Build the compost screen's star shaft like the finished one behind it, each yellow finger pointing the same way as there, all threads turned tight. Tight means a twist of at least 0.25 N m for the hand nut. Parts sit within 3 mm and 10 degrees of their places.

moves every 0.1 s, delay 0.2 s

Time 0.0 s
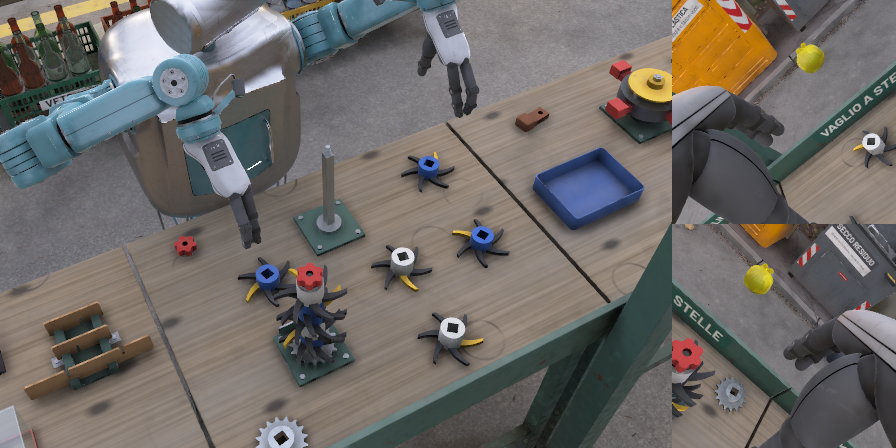C551 R459717433500600500549500413096t515488623i521606624m504606625e381700449 L543704489500600500451500587096t515512623i521394624m504394625e549698567

hold
R500497501 L499497501e502502495
R499489502e502496500 L499489502e504503488
R499480502e504491501 L499481502e504500484
R499475501499500500500e504485503 L499475501e501494482
R500473500e503481505 L500473500e498490482
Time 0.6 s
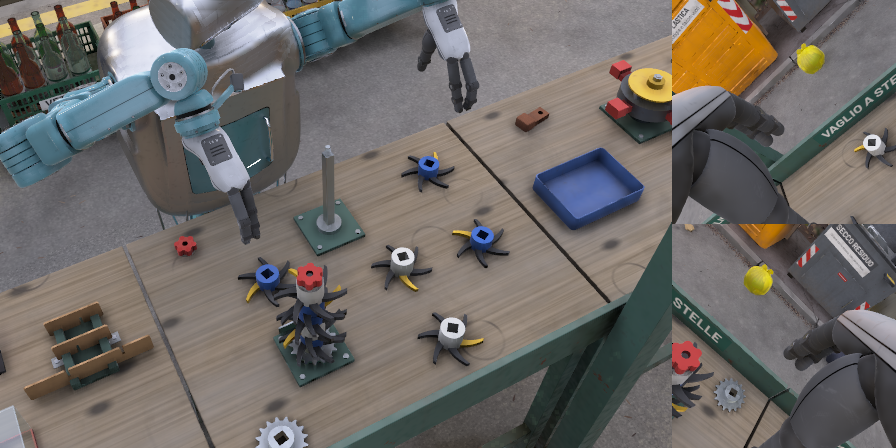C551 R459714433500600500549500413096t515488623i521606624m504606625e381699449 L543701490500600500451500587096t515512623i521394624m504394625e550699565

R500476500e503481505 L500476499500500499500e497489485
R501480499e502482504 L501480499e497490488
R501483498501500500500e501483504 L501483499500500500500e497492488
R501489498e500487502 L501489498e498494491
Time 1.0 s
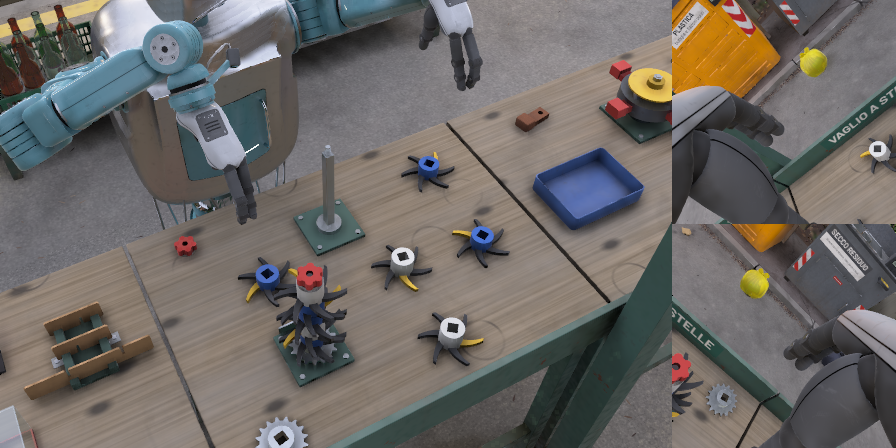C551 R459703433500600499549499413096t515488623i521606624m504606625e383692451 L542690490501600499451501587096t515512623i521394624m504394625e550695557

L501497498e500498495
hold
R500501499
hold
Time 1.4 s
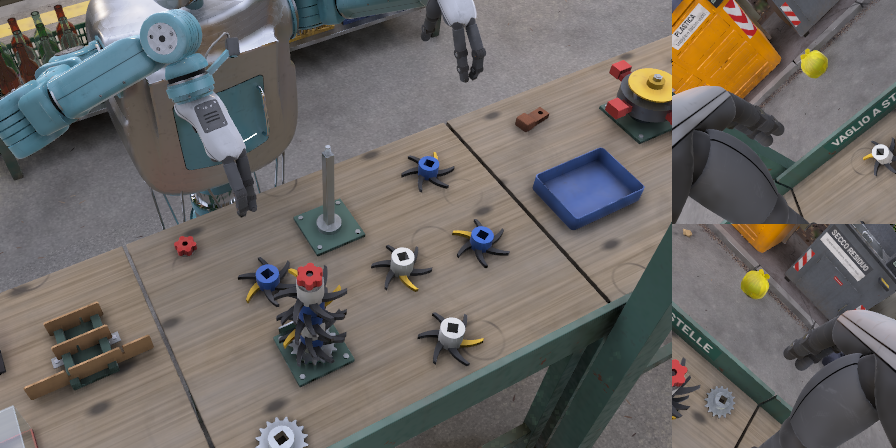C551 R459699433500600500549500413096t515488623i521606624m504606625e383686452 L543686489500600500451500587096t515512623i521394624m504394625e549693554

L500499500
hold
Ri499500500m500490500
Ri497500500m500466493
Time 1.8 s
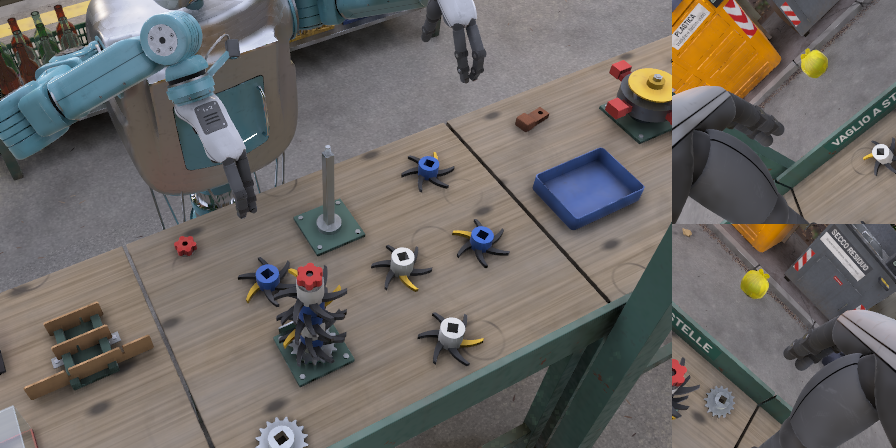C551 R459699433500600500549500413096t515488623i521606624m504606625e383686452 L543686489500600500451501587096t515512623i521394624m504394625e549693554

Ri495500500m501445471
Ri495500500m502452457
Rm502474462
hold
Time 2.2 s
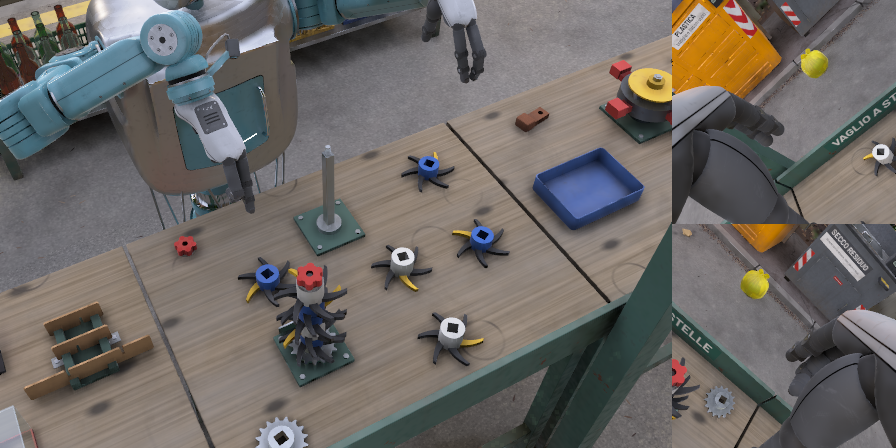C551 R459699433500600500549500413078t515488623i517605624m505558607e383686452 L543686489500600500451501587096t515512623i521394624m504394625e549693554

hold
Rm500500495
hold
hold
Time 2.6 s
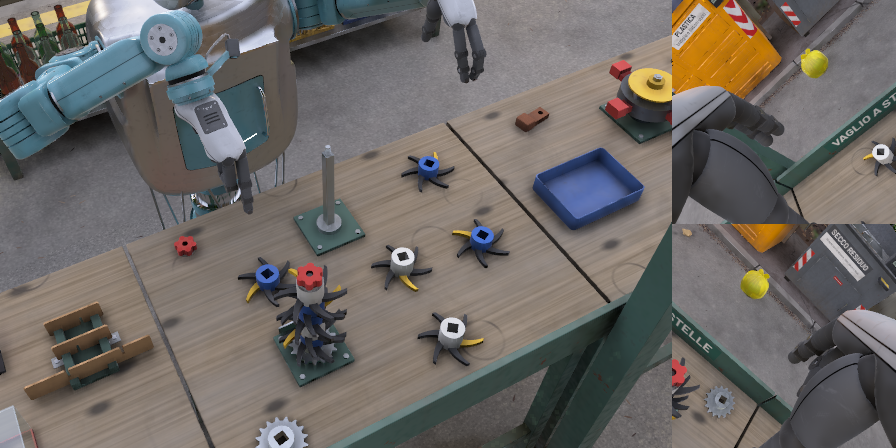C551 R459699433500600500549500413071t515488623i515605624m506543578e383686452 L543686489500600499451501587096t515512623i521394624m504394625e549693554

hold
R499511494501501498500t500501500i500496501
R498523488502503496500t500506502i500488502
R497535481503505495500t500512501i500483501
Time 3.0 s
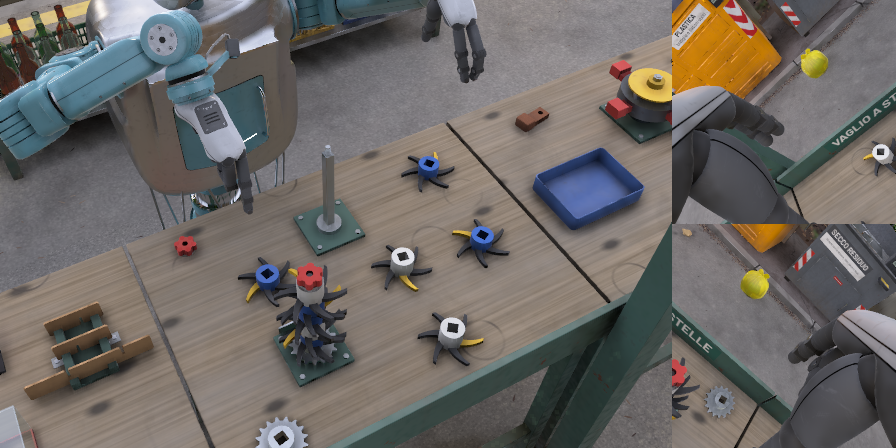C551 R459700432500600500549500413071t515488623i515605624m506544575e383686452 L543686489500600499451501587096t515512623i521394624m504394625e549693554

R496543476504506493500t500515501i500487500
R496548475504506492500i500496500
R495549474503506492500t500501500i500496500
R495549474503507492500t500508500i501488500m500500498
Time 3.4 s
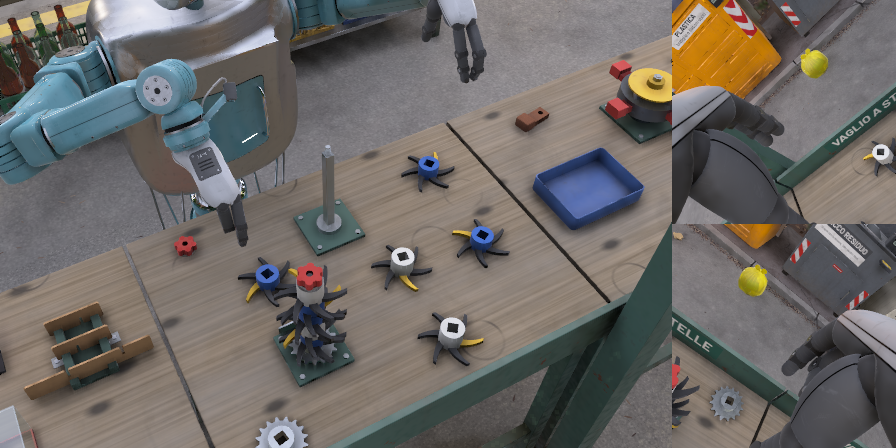C551 R458716424509599505542500409049t515502625i515588625m506544575e377696448 L543686489500600499451501587096t515512623i521394624m504394625e549693554

R496548474503507491500t500504500i500499500m500500499
R496548474503506491500t500509500i500495500m500500499
R495549474503506492500t500500499i500506500m500500501
R495549474502507492500t500499500i500504500
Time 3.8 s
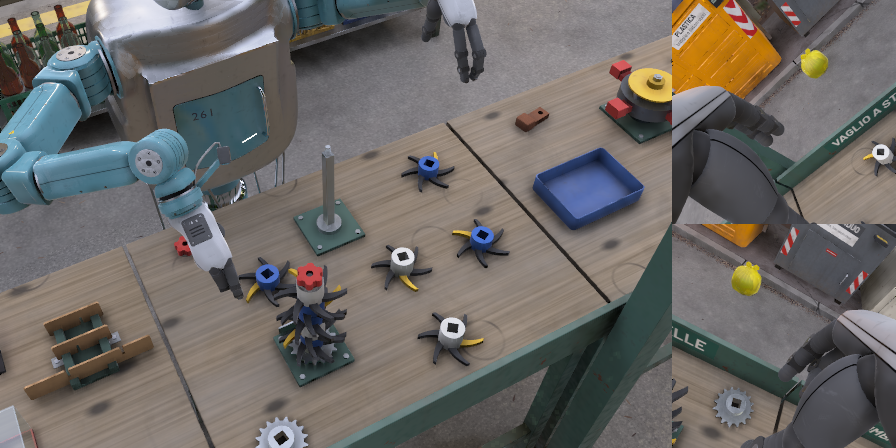C551 R457737413522597508533500406040t515508625i516583625m506544573e369709445 L543686489500600499451501587096t515512623i521394624m504394625e549693554

R496549474502507491500
R496549475502506491500
R495550474502506491500
R495550474501507491500
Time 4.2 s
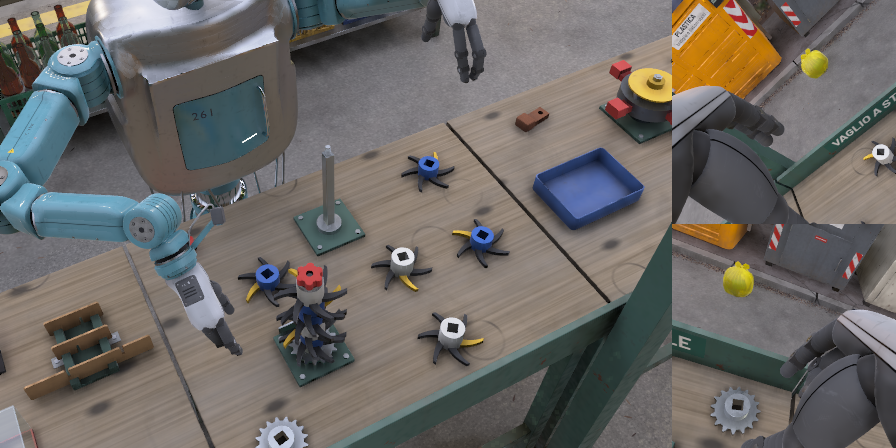C551 R455758402535593509524500403042t515508625i515586625m506544574e364722445 L543686489500600499451501587096t515512623i521394624m504394625e549693554

R496549475501507491500
R497549476501507491500
R499550476501507491500
R501549478500506491500
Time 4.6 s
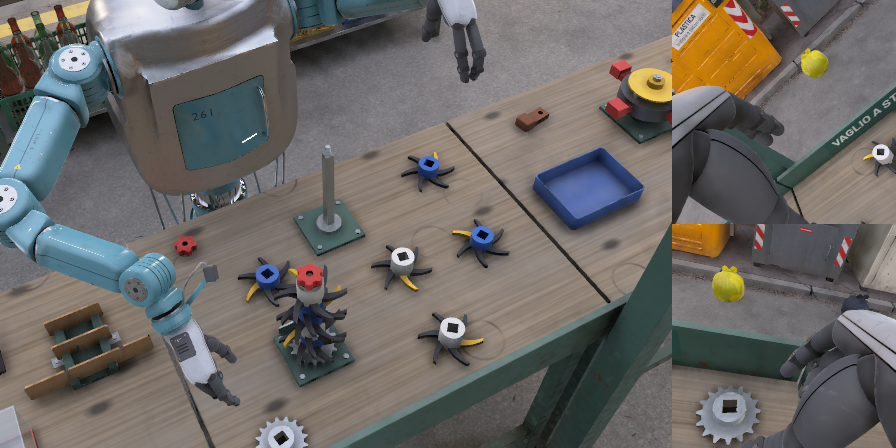C551 R454777392546588508516500401043t515507625i515587625m506544574e362733446 L543686489500600499451501587096t515512623i521394624m504394625e549693554

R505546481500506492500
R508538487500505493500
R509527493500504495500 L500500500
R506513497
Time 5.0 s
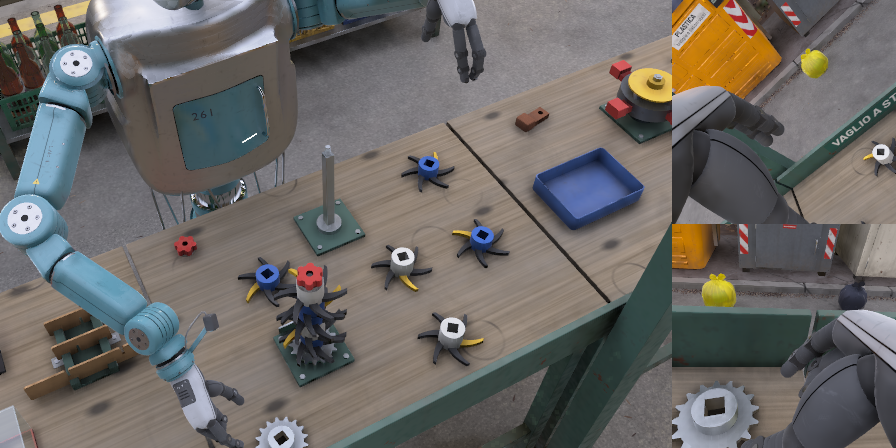C551 R455800382559581504506500400043t515507625i515587625m506544574e368745448 L543686489500600499451501587096t515512623i521394624m504394625e549693554

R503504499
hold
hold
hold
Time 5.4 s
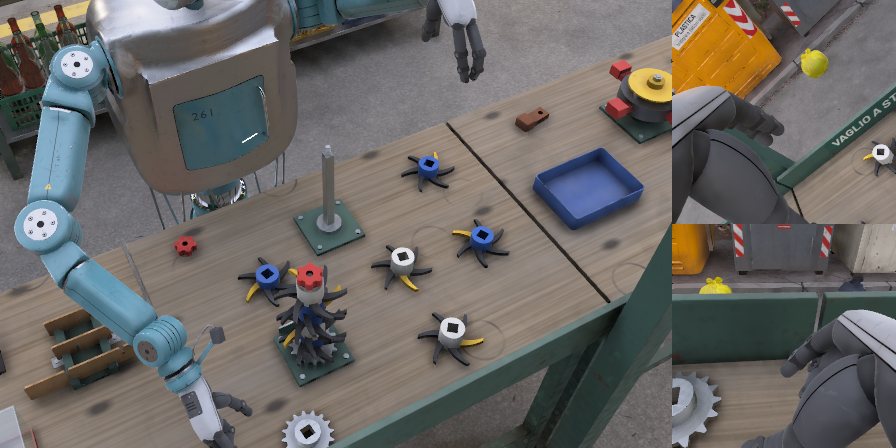C551 R458805381561579502504500400043t515507625i515587625m506544574e373749449 L543686489500600499451501587096t515512623i521394624m504394625e549693554

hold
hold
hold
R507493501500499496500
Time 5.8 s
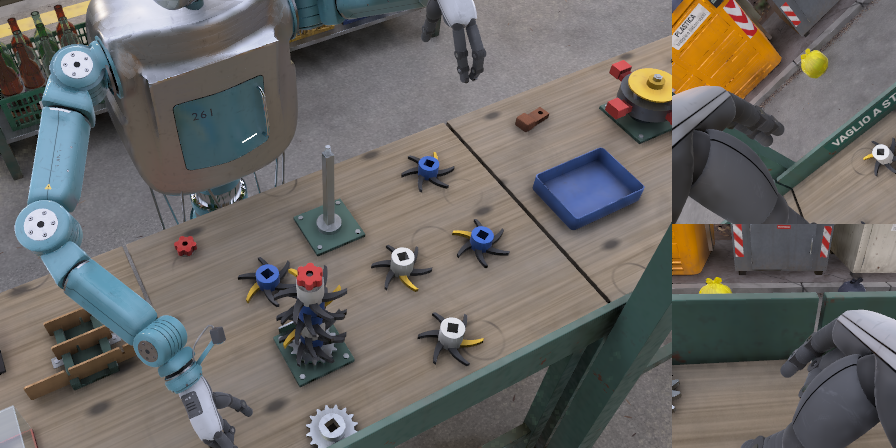C551 R458805381561579502504500400043t515507625i515587625m506544574e373749449 L543686489500600499451501587096t515512623i521394624m504394625e549693554

R516486502500498493500
R525479504501496490500
R530475505501495487500
R532473505501494486500
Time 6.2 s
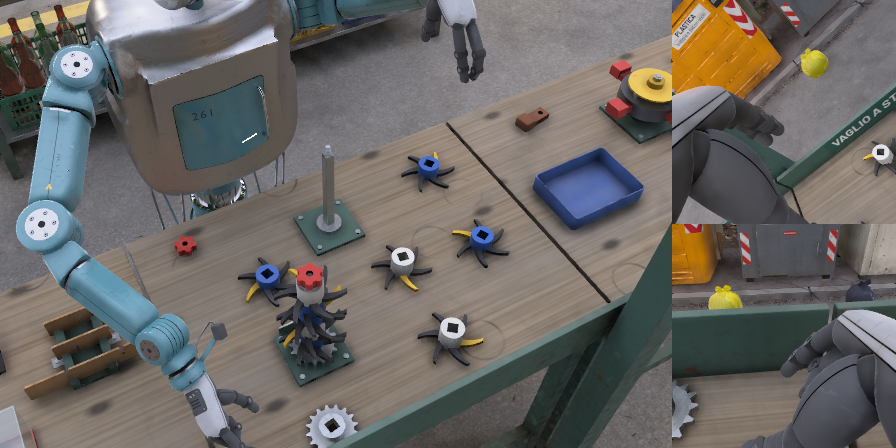C551 R462801381566575504506500400043t515507625i515587625m506544574e373749449 L543686489500600500451501587096t515512623i521394624m504394625e549693554

R531475505501494487500
R525479504501496489500
R518485503501497492500
R509491501
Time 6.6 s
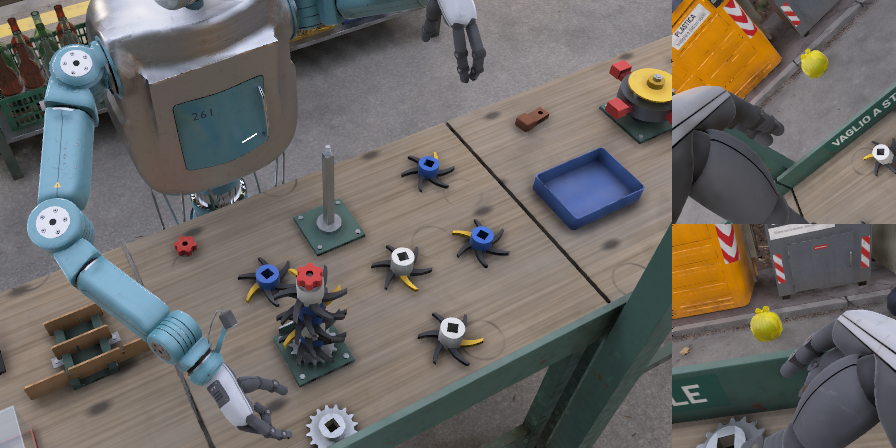C551 R476789384579560511514500401043t515507625i515587625m506544574e379747448 L543686489500600500451501587096t515512623i521394624m504394625e549693554

R503497500
hold
hold
R500501501 L500501500
R500506501e499505499 L500505499501500500500e500504498
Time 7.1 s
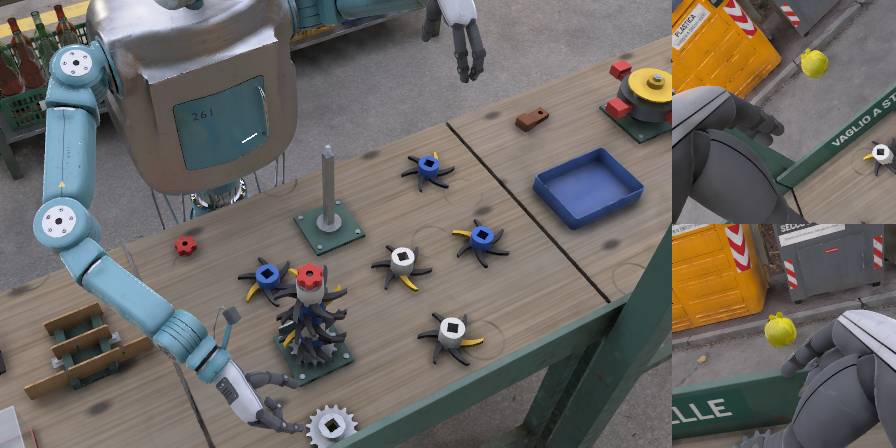C551 R480786384582556513516500401043t515507625i515587625m506544574e382746448 L543686489500600499451501587096t515512623i521394624m504394625e549693554

R500515500501500500500e499515497 L501513498e502512498
R500524499e498524496 L501522498e504519498
R500528499e498528496 L501527498500500501500e506524500
R500526499e497527496 L501526500e506522501
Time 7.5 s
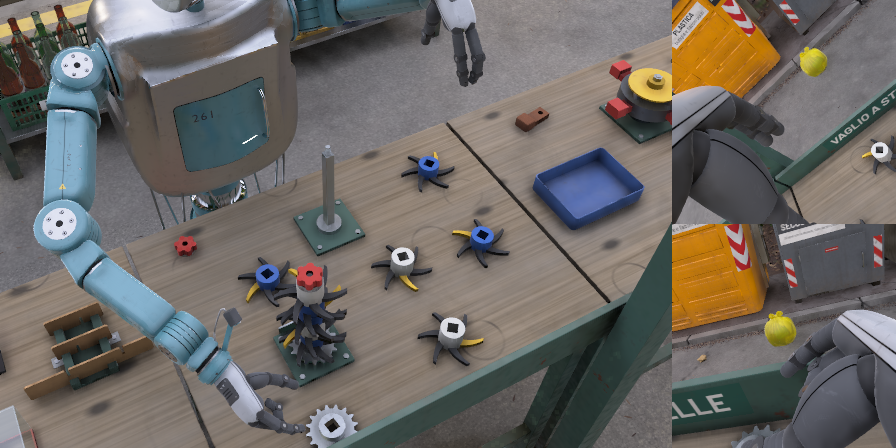C551 R480789385582556513516500401043t515507625i515587625m506544574e382749448 L543689489500600500451500587096t515512623i521394624m504394625e549695553

R500522500e496526496 L500522501e505520501
R500519500e495525496 L500519500e504518499
R500518500e495525496 L500518500e504517499
R500516500e494526496 L500517502e504516500
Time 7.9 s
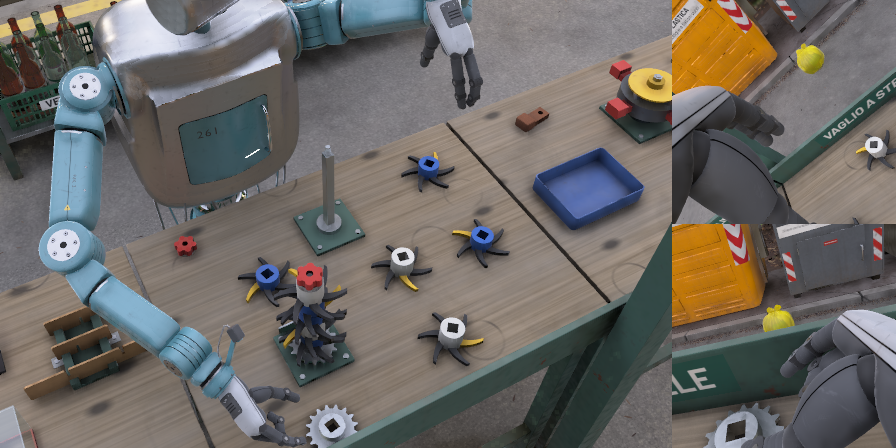C551 R480799384582556514516501401043t515507625i515587625m506544574e380761446 L543699488499600500451499587096t515512623i521394624m504394625e552705554

R500510500e493524496 L499511503e502513498
R500502500e495513498 L498503502
R500498501 L498499501500500499500
hold
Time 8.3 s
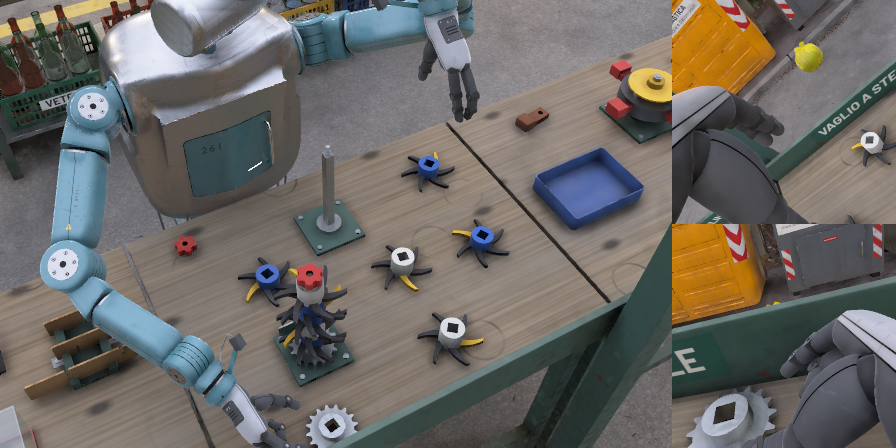C551 R480807384582556514516501401043t515507625i515587625m506544574e378772444 L543707489499600500451499587096t515512623i521394624m504394625e554712553

hold
hold
R507503501
R515504503 L500500500
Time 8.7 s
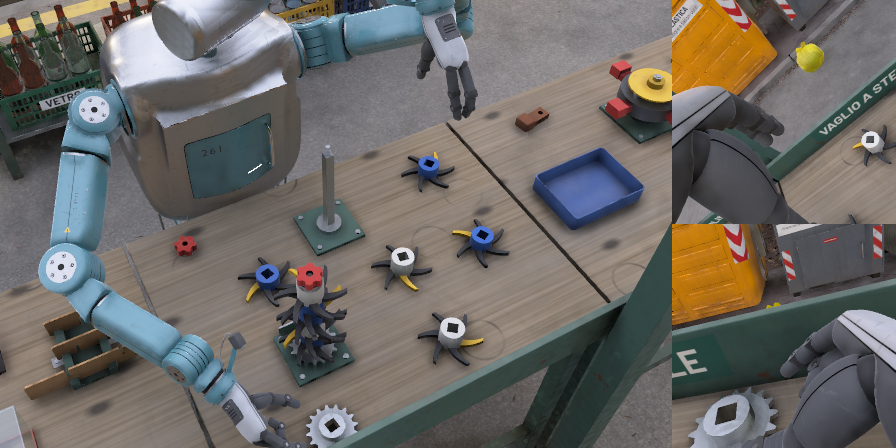C551 R480806385582556514516500401043t515507625i515587625m506544574e377773444 L543706490500600500451500587096t515512623i521394624m504394625e553712553

R522506504
R525508503499500500500t500502500i500498500
R523510503t500504500i500495500
R518512503
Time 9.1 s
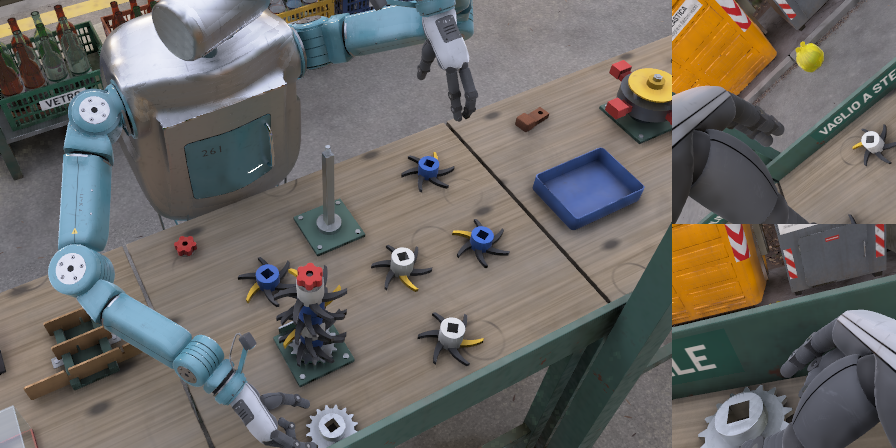C551 R485808386582556514516501401043t515507625i515587625m506544574e383774444 L543706489500600500451500587096t515512623i521394624m504394625e553712553

R512511502t500503500i500495500
R507510501t500503500i500495500
R503506500t500503500i500495500
Rt500503500i500495500
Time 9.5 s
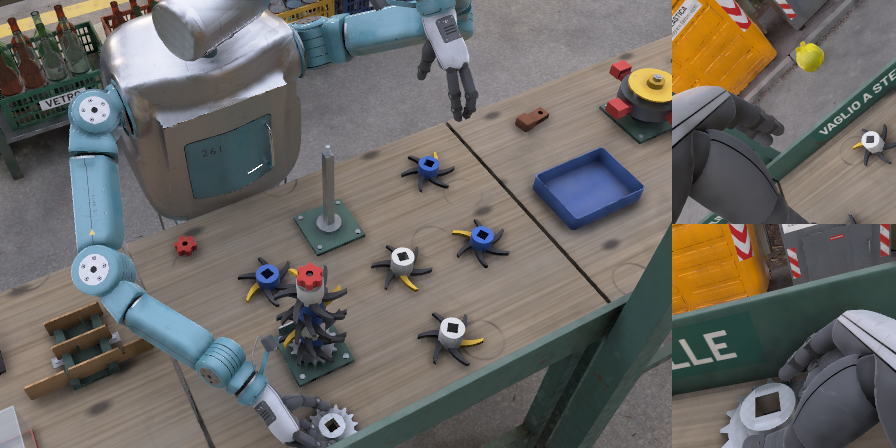C551 R493812387582556513516500401036t515511625i515581625m506544574e391776446 L543706489500600500451500587096t515512623i521394624m504394625e553712553

Rt500503500i500495500
Rt499504500i499495500
Rt499504500i499500500
Rt499500500i500501500
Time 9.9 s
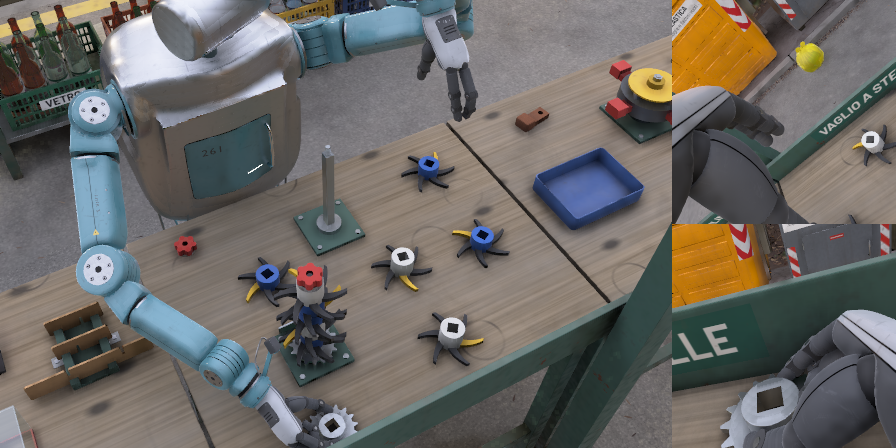C551 R494814387582556513516500401031t516514625i515576626m506544574e393776446 L543706489500600500451500587096t515512623i521394624m504394625e553712553

Rt500509498i501489498m500500499
Rt501519496i503478495m500500497
Rt502526494i504472492
Ri503473492m500500497
R500498501t501526494i503473492m500500497
R500488500m500500497
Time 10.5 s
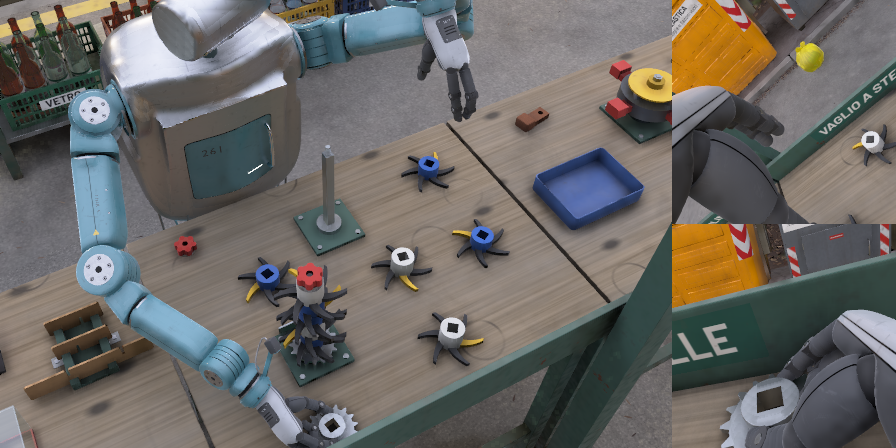C551 R494814387582556513516500401026t516517624i516574625m506544572e393776446 L543706489500600500451500587096t515512623i521394624m504394625e553712553

R499475501m500500497
R491459504
R481452508500501500500t505526494m500500497
R474450511
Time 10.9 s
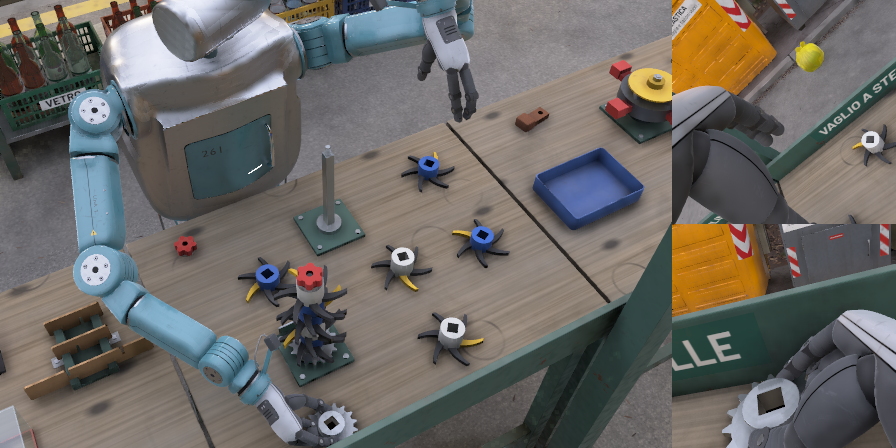C551 R494810387582556513516500401026t513517624i516573625m506544568e391775445 L543707489500600500451500587096t515512623i521394624m504394625e553712553

R472452514500501499500t506527494m500500497
R471453515
R470453514
R470452514500500500500m500501498
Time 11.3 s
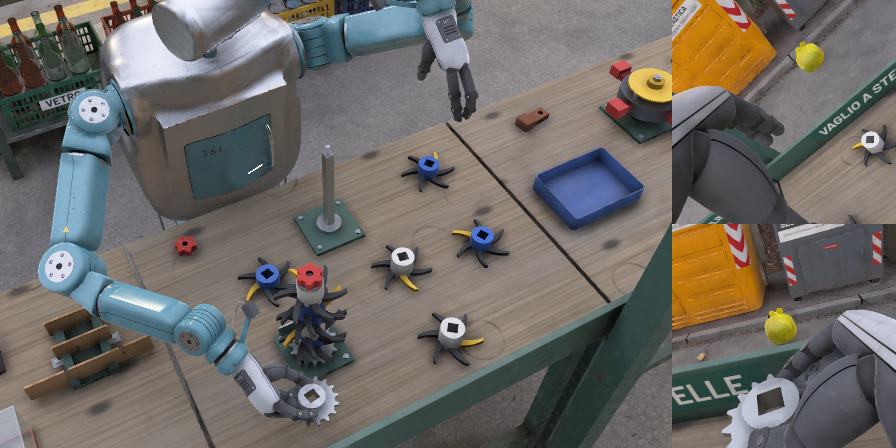C551 R484790391582556512514500401026t514517624i516573625m506544565e376770443 L543706489500600500451500587096t515512623i521394624m504394625e553712553

R470453515500501500500
R471453515
R472453516
R474453519501500500500
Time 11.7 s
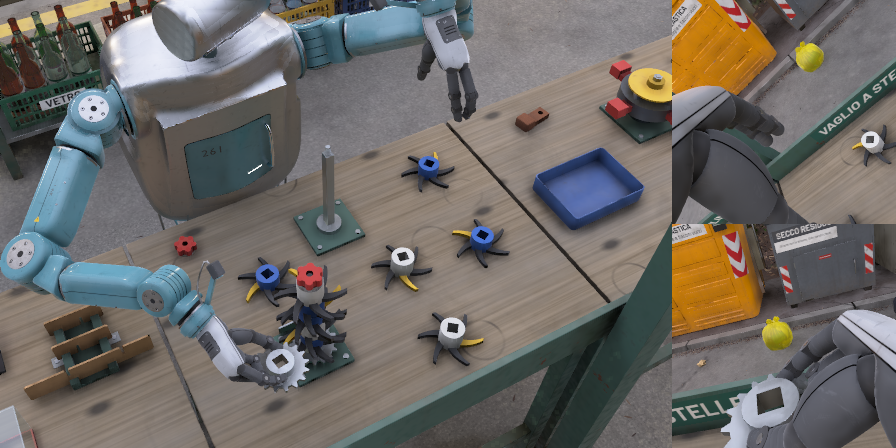C551 R471770397582556510513499401027t515517624i516573625m506545563e363763443 L543706489500600500451500587096t515512623i521394624m504394625e553712553

R477452522500501500500
R485453527500501500500
R494456532t506527493
R509464537
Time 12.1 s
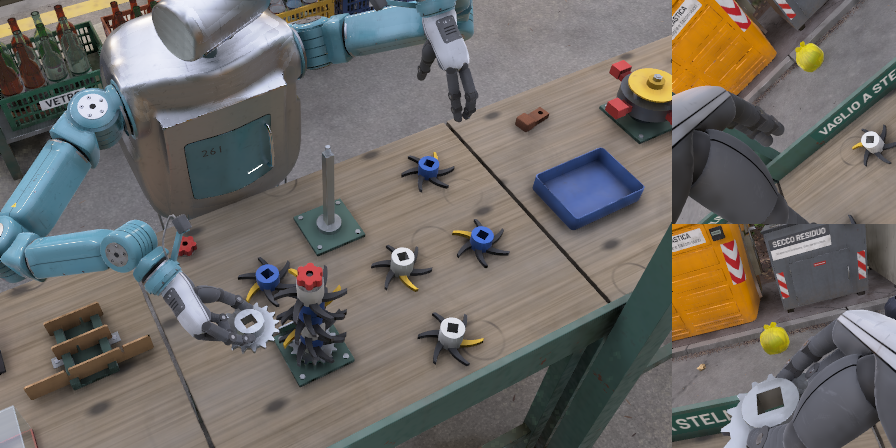C551 R460750405582556509511500401027t515517624i516573625m506545562e353754444 L543706489500600500451500587096t515512623i521394624m504394625e553712553

R522474541500501500500
R533486540
R540495537500501500500
R544502534
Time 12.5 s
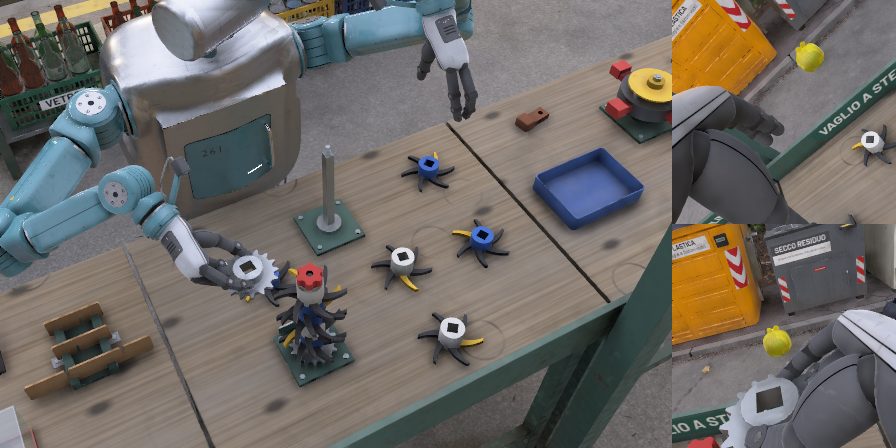C551 R463735421582556508510500401027t517517624i516573625m506545562e358747441 L543706489500600500451500587096t515512623i521394624m504394625e553712553

R545506533500501500500
R544508533
R543508534500501499500
R542508535
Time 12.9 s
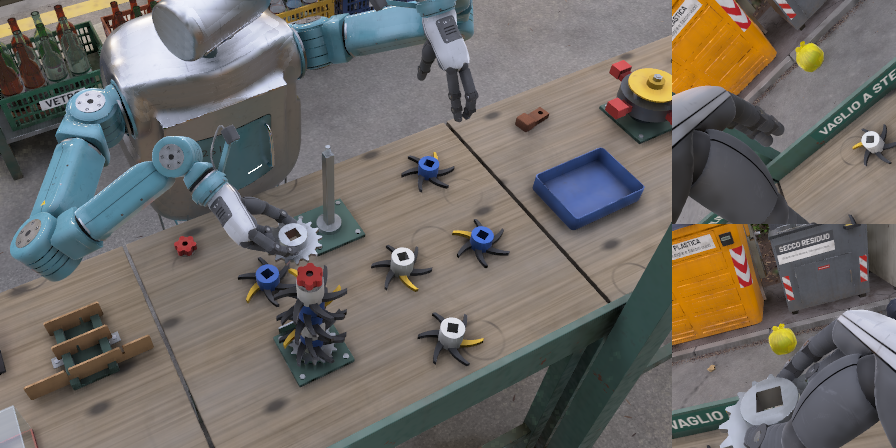C551 R481735436582556507508500400026t517518624i516573625m506545562e379745437 L543706489500600500451500587096t515512623i521394624m504394625e553712553

R541509537500501500500
R538508539e548492513
R535508542500501500500e543481515
R531507544e537470517
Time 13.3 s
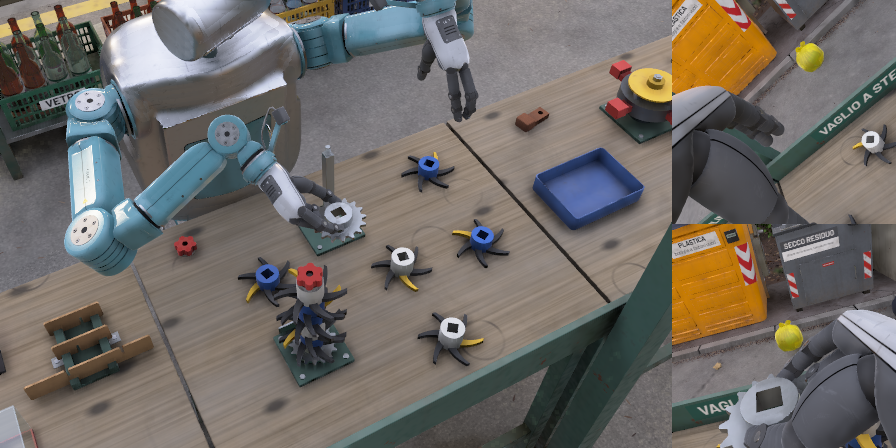C551 R497739449583556506507500400026t517518624i516573625m506545562e402744440 L543706489500600500451500587096t515512623i521394624m504394625e553712553

R526507543e533465520
R517506536500501500500e525470518
R510504527e518478515
R504501515e509489508
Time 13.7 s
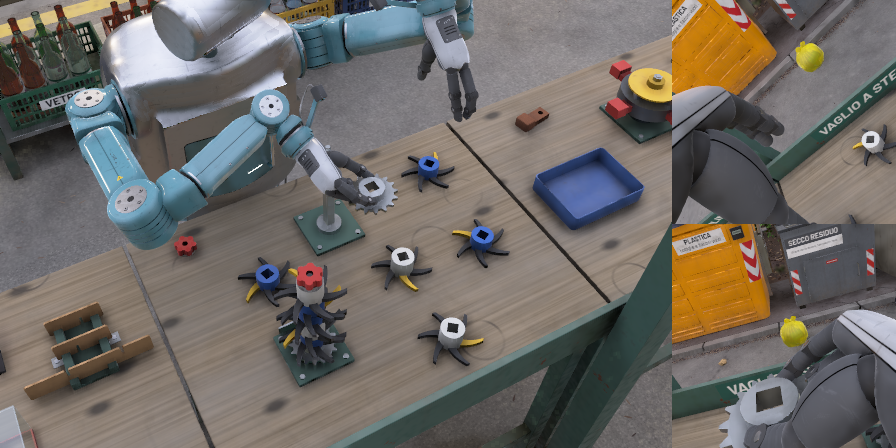C551 R512743467583556505506499400026t517517624i516573625m506545562e419733447 L543706489500600500451500587096t515512623i521394624m504394625e553712553

Re502497502
hold
Rt502526493i502473492
B499500500
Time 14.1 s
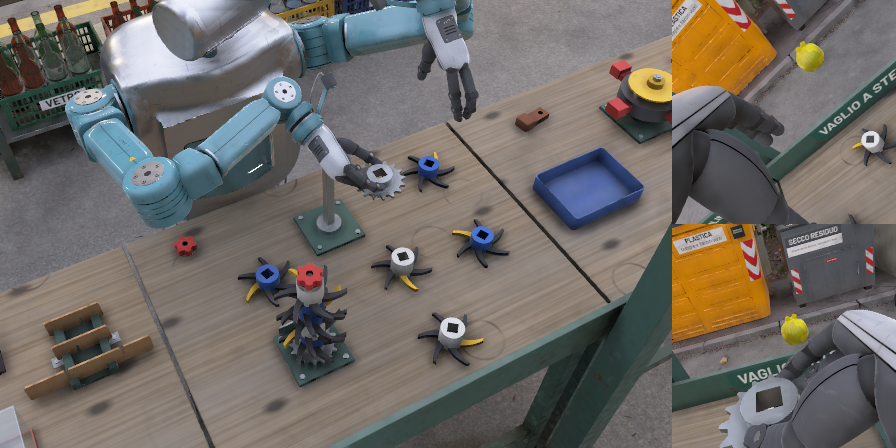C551 R516744477583556504505499400027t517517624i516573625m506545562e424727452 L543706489500600500451500587096t515512623i521394624m504394625e553712553

B493497499
B481492498
B468487498
L496497503499500500500 B457482497
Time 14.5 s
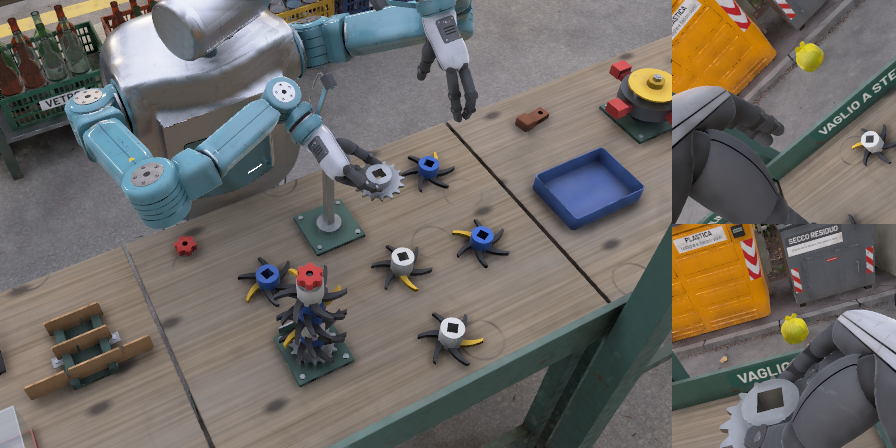C551 R516745477583556504505500400027t517517624i514573625m506545562e423727452 L542707489500600500451500587096t515512623i521394624m504394625e553712553

B450479496
B446478495
B446478495
B451480496
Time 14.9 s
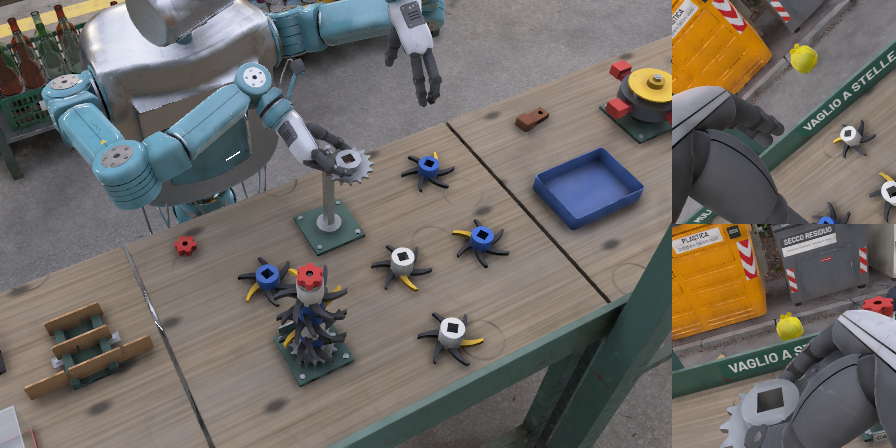C551 R500744488583556503504500400027t517517624i514573625m506545562e406727464 L526706500500600500452500588096t515512623i521394624m504394625e538712564

B459483497
Rt501526494 B469487497
B481492498
hold
